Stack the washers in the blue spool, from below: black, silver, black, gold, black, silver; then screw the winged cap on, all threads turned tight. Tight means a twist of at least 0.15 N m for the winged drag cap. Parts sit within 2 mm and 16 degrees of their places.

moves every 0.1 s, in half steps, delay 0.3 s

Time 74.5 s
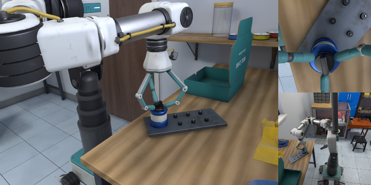C523 R511578399500600499533499406038t500475667i522512668m478513667e450510336

R499498503500360500500
R499498503500368500500
R499498503500380500500e495486496
R499498503500410500500
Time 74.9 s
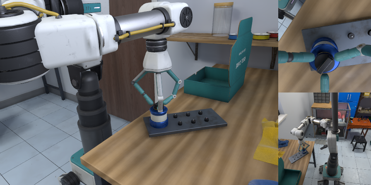C523 R511578399501600500591499458038t500475667i522512668m478513667e450508335

R499496503500446500500
R499498503
hold
hold
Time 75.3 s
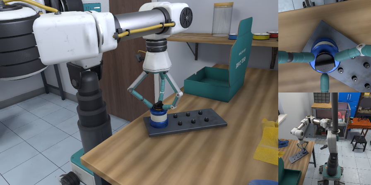C523 R511578399500600500596499526038t500475667i522512668m478513667e450506335

hold
Rt500503500i497499499m502499500
Rt500505500i495497499m504498500
Ri496497500m504498500
Rt500505500i500500501m504498500
